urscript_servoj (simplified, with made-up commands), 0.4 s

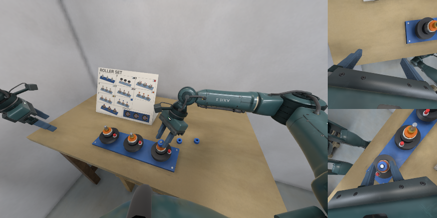R joints 84 41 -89 109 -72 68 -50, 387 -49 113, -20 47 -86, 92 39 -1, 40. L joints 109 66 -114 74 -67 71 -44, 537 438 147, 23 -25 -94, -74 -68 0, 110. Torso joints 329. Base. Camera 115 -14 490, 78 -12 -61, -16 -99 0
right: servoj([1.4662, 0.7122, -1.5467, 1.8944, -1.2570, 1.1903, -0.8657])
right: rq_move(163)
left: servoj([1.8941, 1.1477, -1.9846, 1.2956, -1.1768, 1.2355, -0.7622])
left: rq_move(0)
set_torso([0.329])
set_base([0.000, 0.000, 0.0000])

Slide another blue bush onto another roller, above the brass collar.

right: servoj([1.5245, 0.8458, -1.5414, 1.8905, -1.2163, 1.3024, -0.9731])
right: rq_move(158)
left: servoj([1.8920, 1.1474, -1.9852, 1.2954, -1.1766, 1.2331, -0.7628])
set_torso([0.330])
